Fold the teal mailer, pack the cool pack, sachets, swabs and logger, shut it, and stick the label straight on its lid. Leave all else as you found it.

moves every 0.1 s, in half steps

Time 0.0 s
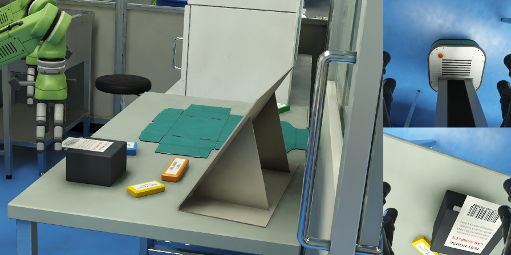C517 R426612582500600500486500599126t518426647i518574647m482574647r482426647e354575590 L398612672500600500514500401126t518574647i518426647m482426647r482574647e328577688

R498498500 L498498500
R498494500 L498494500
R498482500e500484500 L498482500e500484500
R498466500e500468500 L498466500e500468500
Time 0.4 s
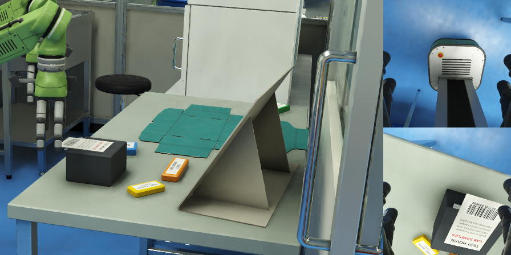C517 R426609582500600500486500599126t518426647i518574647m482574647r482426647e354574590 L398609672500600500514500401126t518574647i518426647m482426647r482574647e328575688

R498452500e500454500 L498452500e502458500
R498450500e500452500 L498450500e502456500
R498450500e502454500 L498450500e502456500
R498454500e500456500 L498454502e500456500
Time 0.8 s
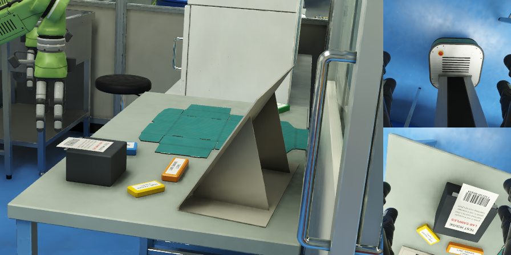C517 R426599581500600500486500599126t518426647i518574647m482574647r482426647e354564590 L398599672500600500514500401126t518574647i518426647m482426647r482574647e328565688

R498454502e500456500 L498456502e500456500
R498456502e500458500 L498458500e500458500
R498460500e500462500 L498460500e500460500
R498470500e498470500 L498470500e498466500
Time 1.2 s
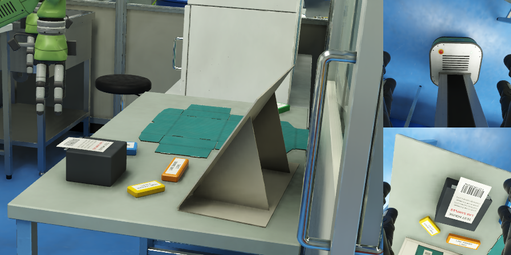C517 R426590582500600500486500599126t518426647i518574647m482574647r482426647e354554590 L398590672500600500514500401126t518574647i518426647m482426647r482574647e328556688

Re498484500 Le498482500
hold
L498498500
hold
hold
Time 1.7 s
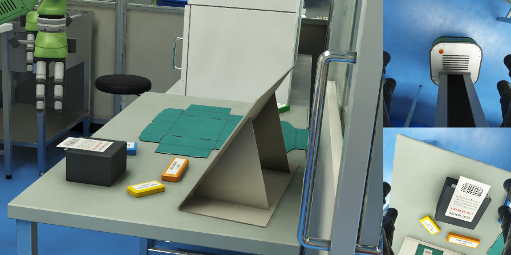C517 R426589582500600500486500599126t518426647i518574647m482574647r482426647e354552590 L398589672500600500514500401126t518574647i518426647m482426647r482574647e328554688

hold
hold
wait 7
R528506526 L525508516500472500500t500497500i500503500m500503500r500497500
R560514552 L554518530502442502500t500492500i500509500m500509500r500491500
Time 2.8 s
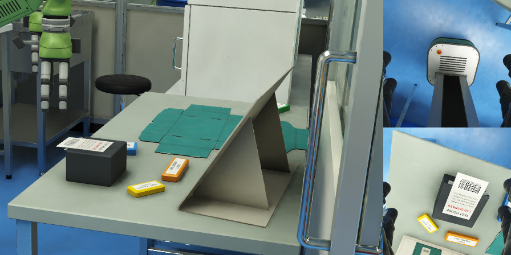C517 R430590585500600500486500599126t518426647i518574647m482574647r482426647e356553590 L401590674500600500528500404126t518572647i518428647m482428647r482572647e330554688

R575516563e565502514 L567522537502430502500t500488500i500512500m500512500r500488500e538508497
R577516563e561490518 L569522537502430502500t500489500i500511500m500511500r500489500
R572516561500498498500 L567522535502430502500t500492500i500511500m500511500r500489500
R570516561 L563520536502430500500t500494500i500511500m500511500r500489500
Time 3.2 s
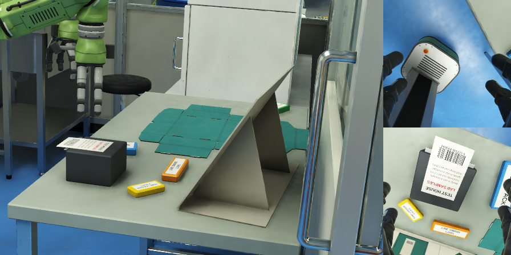C517 R447594598499600499485500599126t518426647i518574647m482574647r482426647e371552594 L417596682497600501573503431100t518559647i518443647m482443647r482557647e344556688

R570514561e539502513 L561518536502430500500t500495500i500511500m500511500r500489500e559504508
R570514561 L561520536502430500500t500494500i500511500m500511500r500489500
R573514563 L563520536502430500500t500493499i500511495m500511495r500489495
R568514559 L565522538502430500500t500492500i500511491m500511491r500489491
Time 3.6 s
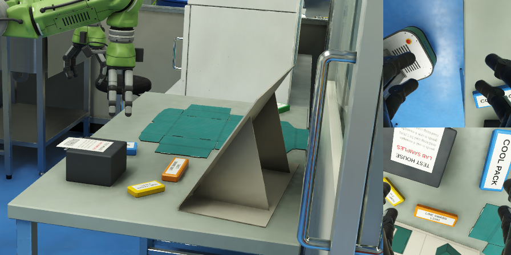C517 R462598612499600499485500599126t518426647i518574647m482574647r482426647e386549600 L431600690495600500597505477077t518550646i518458644m482458644r482542644e357557690

R541508537 L565520538502430500500t500492499i500512485m500512485r500488485e559496514
L558518534502436500500t500491495i500504493m500504493r500495493
L531508520502460498500t500491492i500504493m500504493r500496493
R496496498 L506500506t500491489
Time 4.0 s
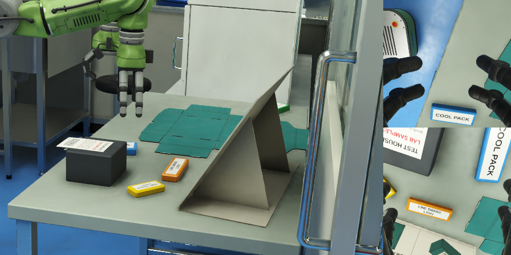C517 R466599615500600500485500599126t518426647i518574647m482574647r482426647e390548602 L441604696494600499599506514056t518539640i518467633m482467633r482533633e368556692

Lt500495494
Lt500497495
Lt500497496
Lt500496498i500503499m500503499r500497499
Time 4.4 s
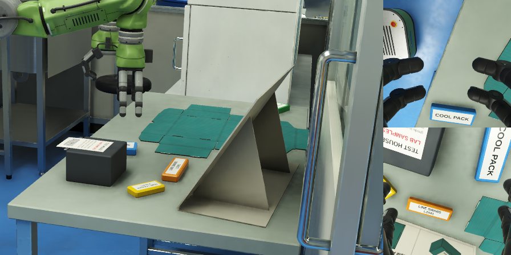C517 R466599615500600500485500599126t518426647i518574647m482574647r482426647e391548602 L441604696495600499599505514049t518533633i518468631m482468631r482532631e368557692

Lt500501501i500500499m500500499r500500499 B501502499
Lt500499499i500502500m500502500r500498500 B503507497
Lt500500497i500499500m500499500r500501500 B506514494
L498500504t500499497 B510521491
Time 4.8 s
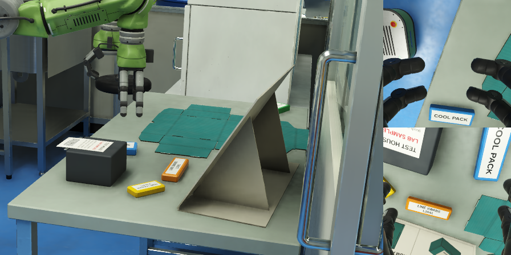C517 R467599616500600500486500599126t518426647i518574647m482574647r482426647e391548604 L442603697495600500599505513047t518532631i518469630m482469630r482531630e369557695

B514528488
B517535486
R498500504500498500500 B520542483
B522547481
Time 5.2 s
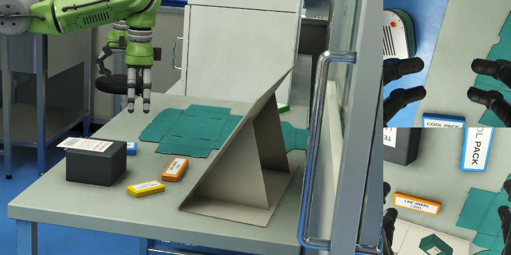C517 R471599626500600500490500599126t518426647i518574647m482574647r482426647e395548616 L451604709495600500600505508048t518532631i518468630m482468630r482532630e377557708

B524551479
B527556477
B529559475
B530561474
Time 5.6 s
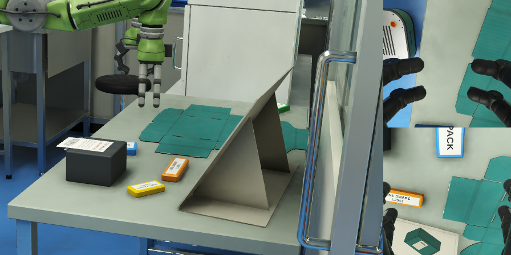C517 R478599640500600500497500600126t518426647i518574647m482574647r482426647e401548635 L464604724495600500600505501048t518532631i518468630m482468630r482532630e390557728

B530563473
B531564473
B531564473
B530563474
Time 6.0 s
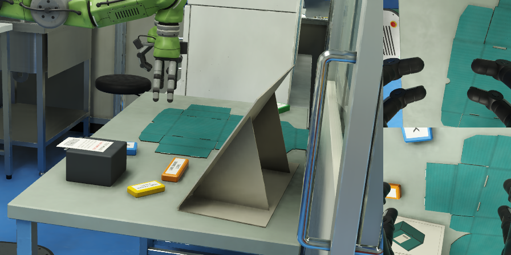C517 R488599656500600500505500600126t518426647i518574647m482574647r482426647e410548657 L480604740495600500600505493048t518532631i518468630m482468630r482532630e407557750

B529561475
R498498498 B529559475
B528556476
B525552478
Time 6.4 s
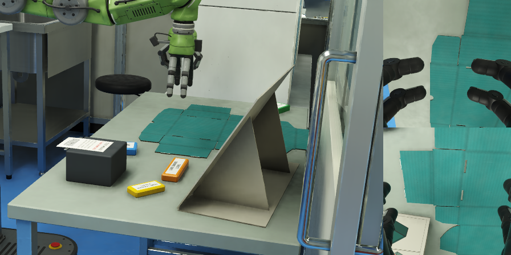C517 R498599669500600500512500599126t518426647i518574647m482574647r482426647e420548676 L496604754495600501599505485048t518532631i518468630m482468630r482532630e424557769

B522547481
B520541483
B517535485
B513529488
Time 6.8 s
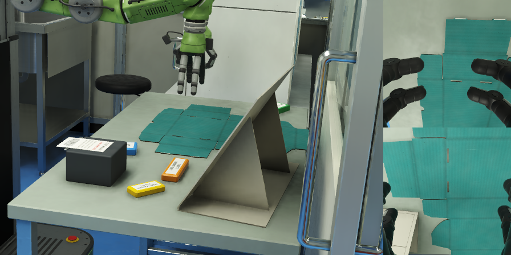C517 R505599678500600500517500598126t518426647i518574647m482574647r482426647e428548689 L508604763495600501598505481048t518532631i518468630m482468630r482532630e437557782

B510522491
B507515494
B504508497
hold
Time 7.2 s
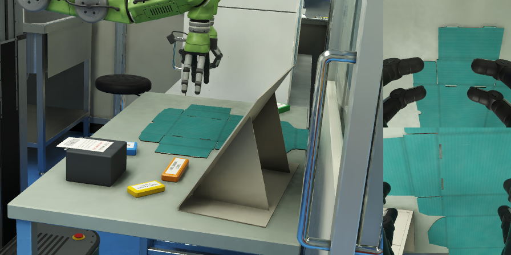C517 R508599681500600500519500598126t518426647i518574647m482574647r482426647e432548694 L512604766495600501598505479048t518532631i518468630m482468630r482532630e442557787

hold
hold
hold
hold
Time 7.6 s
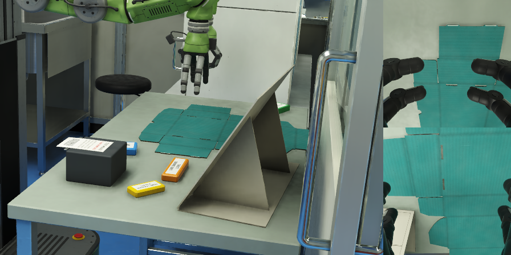C517 R507599680500600500519500598126t518426647i518574647m482574647r482426647e432548694 L511604765495600501598505479048t518532631i518468630m482468630r482532630e442557787

R500504504
R502526504
R504550502
R506564502
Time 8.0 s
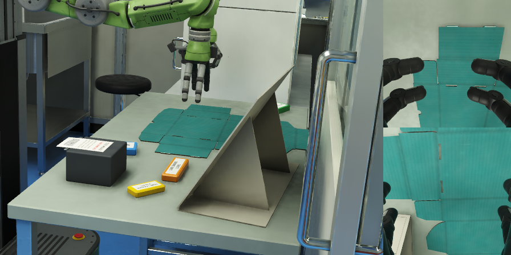C517 R508606681500600500519500598126t518426647i518574647m482574647r482426647e432551694 L511604765495600501598505479048t518532631i518468630m482468630r482532630e442557787

R508566503
R508566503
R506564504
R506564504
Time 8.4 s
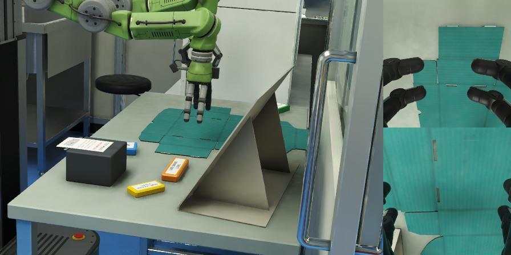C517 R510621681499600500519500598126t518426647i518574647m482574647r482426647e434555695 L511604765495600501598505479048t518532631i518468630m482468630r482532630e442557787

R508564503
R506558504
R504552502
R500542500
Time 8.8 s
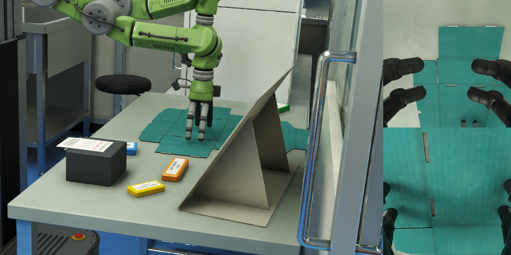C517 R512634682499600500519500598126t518426647i518574647m482574647r482426647e437556695 L511604765495600501598505479048t518532631i518468630m482468630r482532630e442557787

R496528502
R489514513
R476510528
R463510545 L496500502
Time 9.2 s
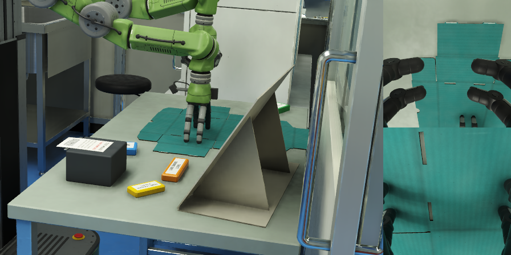C517 R510635685501600500519500598126t518425646i518574647m482574647r482425646e435559696 L511604765495600501598505479048t518532631i518468630m482468630r482532630e442557787

R450510556 L496500504500498500500
R434510557t500502501r500502501
R420510554t500503501 L496498502
R409510546r500503501
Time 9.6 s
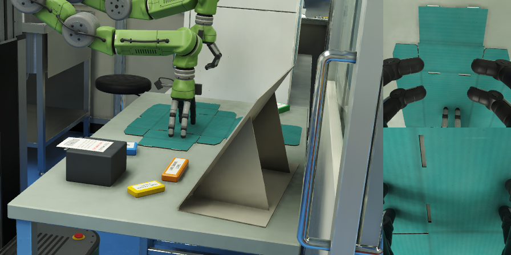C517 R498635696502600500519500598126t518424646i518575646m482574646r482424646e422568701 L511604766495600501598505480048t518532631i518468630m482468630r482532630e442557787

R401510541500500504500t501504501
R396510539r500503501
R396510539i500498501r500503501
R398510537i500497501
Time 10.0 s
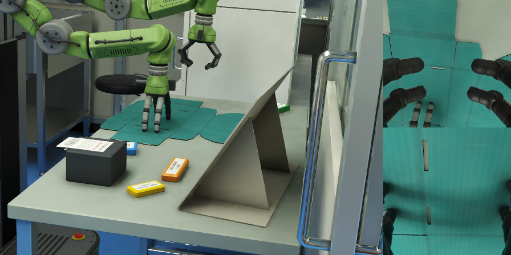C517 R478635704501600500519500598126t518426646i518576646m482575646r482426646e402575705 L511604766495600501598505480048t518532631i518468630m482468630r482532630e442557787

R396510539t500503502
R396510539
R396510537i500497502m500498501e410502500
R396510537500502504500i500497502
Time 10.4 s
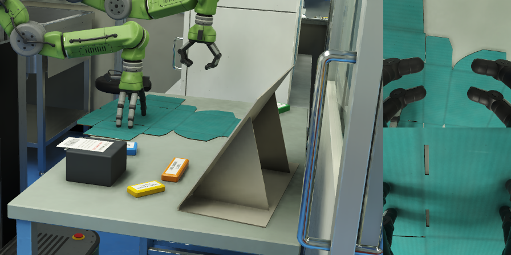C517 R457635712501600499520500598126t518426647i518575646m482575646r482426646e382577705 L511604766495600501598505480048t518532631i518468630m482468630r482532630e442557787

R400510537t501503501i500496502r500502501
R416510526502500502500
R437512514500500498500m500497501r500502501
R461512509497500488500
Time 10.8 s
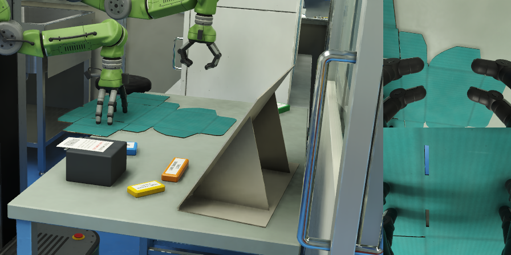C517 R443635717504600499521500598126t518426647i518575646m482575646r482426647e367577703 L511604766495600501598505480048t518532631i518468630m482468630r482532630e442557787

R476514504497500480500i500495501
R484514501494500476500
R484516501494500474500
R486516499494498474500i500495502
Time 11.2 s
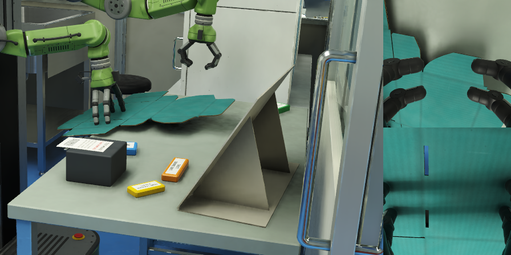C517 R442635718523597495521500598126t518425647i518575646m482575646r482426646e355576699 L511604766495600501598505480048t518532631i518468630m482468630r482532630e442557787

R488518499494498476500t501504501
R488518499497500480500m500497501
R490516499497500486500m500497502
R494516498498500494500i500495503
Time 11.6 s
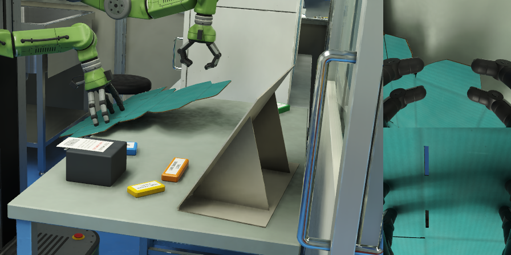C517 R442636718537593492520500598126t518426646i518575646m482575646r482426646e348575694 L510604766495600501598505480048t518532631i518468630m482468630r482532630e442557787

Rm500496502
Rt501504502i500494503
Ri500494502
Rr500503502 L502504498
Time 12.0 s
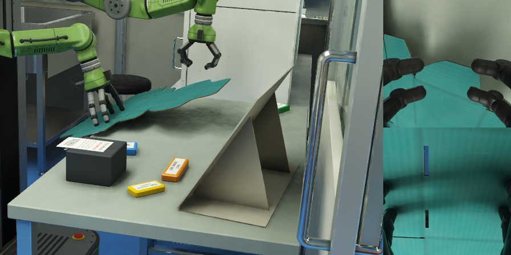C517 R442636718538592493520499598126t518425647i518574647m482574647r482426646e347575693 L510604766495600501598505480048t518532631i518468630m482468630r482532630e442557787

L517520485502504502500
L532538470504508502500
Rt501505502 L539546461504510502500
Rm500497501 L537548461504510502500
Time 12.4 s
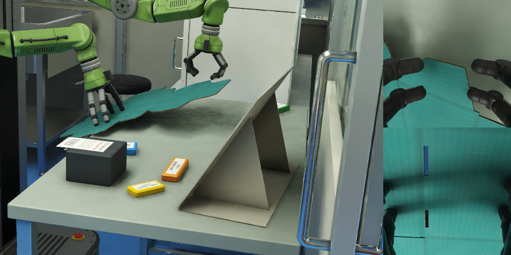C517 R442636718537592493520500598126t519426647i518574647m482574647r482426647e347575693 L517612759493600504596508474048t518532631i518468630m482468630r482532630e448556783

L524542472504508502500
L507536483502506500500
R496516498500500504500m500496501r500504501 L486524495
R496516498501500508500i500494502 L468512506
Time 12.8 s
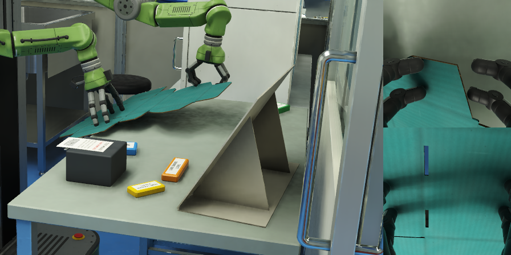C517 R442636718536593493520500598126t519426647i518574647m482574646r482426647e347575693 L517618757492600506595509471048t518532631i518468630m482468630r482532630e451556780

R500514498503500520500r500504500 L469502512498500496500
R504512498506500534500t500505501 L477494510496502496500
R506512500507500540500r500504501 L484490507494502496500
R508512499507500540500 L486488507494500496500
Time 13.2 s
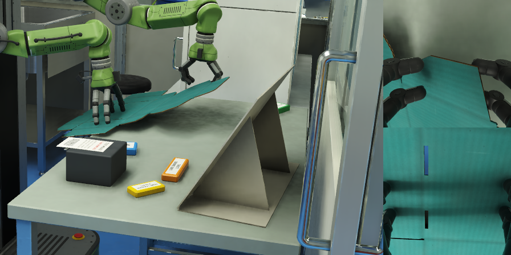C517 R442635718516599497520499598126t519427647i518573647m482574646r482425645e357577700 L512617759496600503595505470048t518532631i518468630m482468630r482533631e444561783

R514512497506500534500 L489484509496498496500r500499500
R522512496504498526500t500503501r500505503 L493480511496498494500
R534512494501494516500i500498501m500496502r500506503 L499478512497494492500
R541512489501490508500t500501501i500499500r500508504 L505478514497492492500r500498499
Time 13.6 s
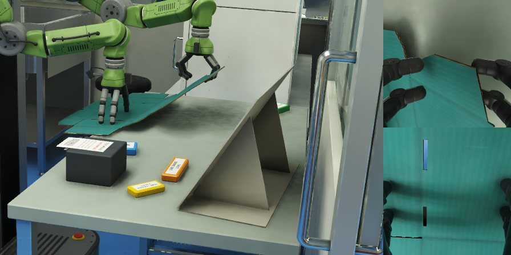C517 R447635717501600500517500598126t519428647i518571648m482576646r482423645e370577704 L510613761501600500596499473048t518532631i518468630m482468630r482533631e439563786

R545514487500490504500i500501500 L507478516497492492500
R547514489500490502500t499501501m500494503r500509504 L505480516497492492500r500497499
R541514489500490498500t498501501i500501500m500494503r500509504 L501478514497492490500
R533512490499492492500 L491474515497492490500
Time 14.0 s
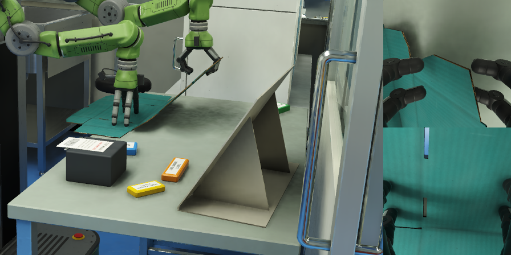C517 R456635716501600500511500599126t520427647i518573647m482574647r482426647e379577705 L512608765508600498597492479048t518532631i518468630m482468630r482533631e436564788

R515512491496494478500r500507502 L465466514497494486500
R498514496496498466500t498501500 L441462514497498484500
R488514497497500460500t497501500m500497501 L425464513497500484500r500497498
R486514499497500458500m500501499r500496498 L423470513499500486500r500496498
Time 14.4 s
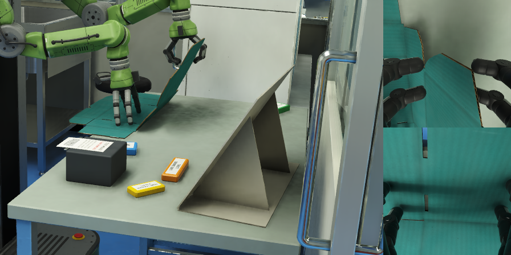C517 R457634715524597497510500599126t518426646i518576646m482570649r482433649e369579704 L499600768520598496596480482048t518532631i518468630m482468630r482533630e422568793

R486516499497498456500i500497501m500504498r500494498 L423476513499502488500
R486516499495498458500i500496501r500494498 L421482514497502488500
R486516499495498460500t500503501 L419492514
R486518499495498460500t501503501i500495502 L417502514500500498500r500498500
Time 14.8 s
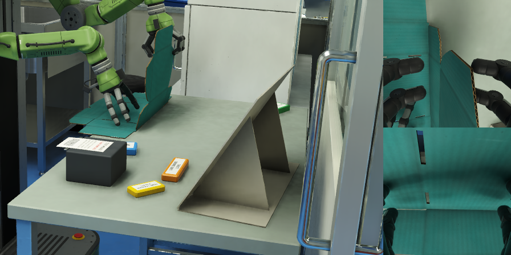C517 R456633715552585495511499599126t516425646i518576645m482573647r482427647e351578698 L481597771527596494594472481048t518532631i518468630m482468630r482531630e403572799

R486518497493498460500 L415508516502500502500
R486518497493498460500t502504502i500494503 L415514516
R486518499494498464500 L413526516502500506500
R488518499494496468500t503504502 L415534516501500508500
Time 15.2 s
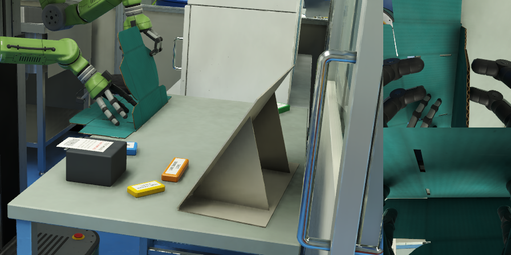C517 R454632715575566493510499599126t516425646i518576646m482574647r482426647e340575689 L462600775526596495595474481048t518532631i518468630m482468630r482531630e385572806

R492518499495496480500i500493503 L429538513501500508500
R494518498495498490500t504505502i500492503 L445538512503500508500
R496518498496498496500t504506502 L453540509r500499501
R496518496t505506502 L459536509500500506500
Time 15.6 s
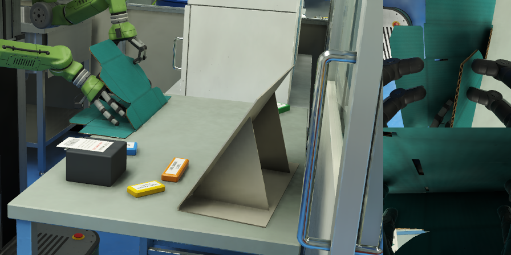C517 R453632716581558493509499600126t517424646i518575646m482574647r482426647e338574684 L449608777522597496596478481048t518532631i518468630m482468630r482531630e373572814

R496518496498500500500t505507502i500493503 L474524506
Rt505508502
Lr500499500
Rt505509503
Rt505510503i500493502 Lr500500499
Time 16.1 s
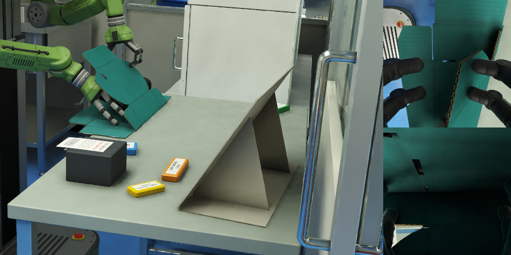C517 R453632716582557493509499600126t518424645i518575647m482574647r482426647e338574684 L447610778521598495596479481048t518532631i518468630m482468630r482531631e370572815

R498520496498502504500 Lr500500499
Rt505511504
R496520494i500492503 L504502500
Lr500499500
